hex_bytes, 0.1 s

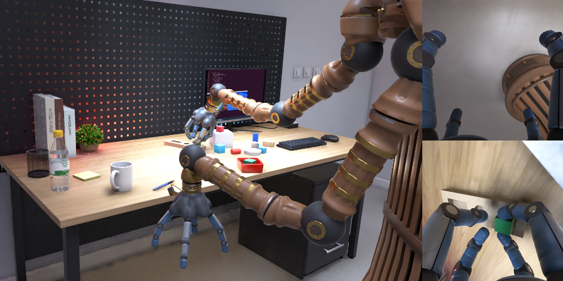R -64 473 2004, -39 90 22, 20 31 -93, 34, tips 0 -25 176, 29 -3 176, -3 29 176, -23 0 174. L -39 611 1140, 0 100 0, 10 0 100, 195, tips 0 110 179, 110 0 179, 0 -110 179, -110 0 179. Camera 1279, 1 23 97, 100 -5 0

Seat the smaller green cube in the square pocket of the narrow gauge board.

80A80E81A800800800E62800800800800800800800800800800800800800800800800800800000800800800800800800800800800800800800
